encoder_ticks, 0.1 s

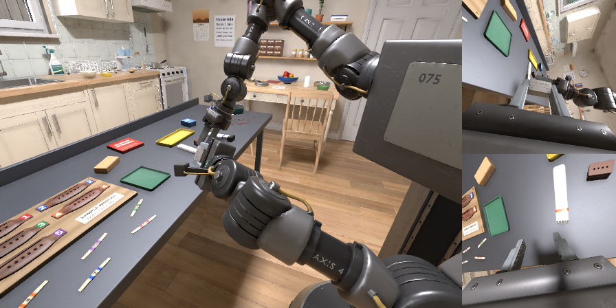R joints -26 131 -19 128 -14 -19 3, 438 -521 87, 47 -11 -87, -71 -64 -30, 56. L joints 48 -16 -43 70 -47 -11 -83, 507 -313 144, 5 -98 -17, -44 -17 88, 39. Torso joints 670. Camera 639 189 401, -35 -82 -44, -92 38 2
1757,3541,1834,3500,1889,1829,2082,56,2595,1868,1554,2841,1510,1920,1106,39,670

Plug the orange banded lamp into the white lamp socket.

1678,3575,1900,3479,1773,1781,2170,56,2592,1869,1546,2848,1538,1910,1213,0,670
